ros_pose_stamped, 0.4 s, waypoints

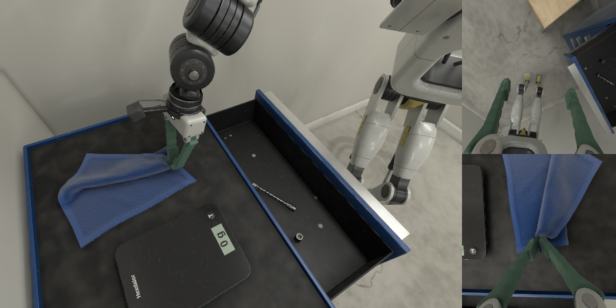R 549 -743 194, 21 -16 -97, -59 -81 1, 4. L 515 -36 331, -8 0 -100, 0 -100 0, 124. Camera 837 -551 668, -59 -12 -80, -27 96 6
right_pose: {position: {x: 0.5492, y: -0.7435, z: 0.1944}, orientation: {x: 0.943, y: -0.307, z: 0.124, w: 0.043}}
right_gripper: {position: 0.0041}
left_pose: {position: {x: 0.5147, y: -0.0364, z: 0.3311}, orientation: {x: 0.999, y: 0.000, z: -0.040, w: 0.000}}
left_gripper: {position: 0.1240}

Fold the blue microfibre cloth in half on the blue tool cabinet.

right_pose: {position: {x: 0.5499, y: -0.7432, z: 0.1898}, orientation: {x: 0.942, y: -0.309, z: 0.124, w: 0.043}}
right_gripper: {position: 0.0352}
left_pose: {position: {x: 0.5147, y: -0.0365, z: 0.3310}, orientation: {x: 0.999, y: 0.000, z: -0.040, w: 0.000}}
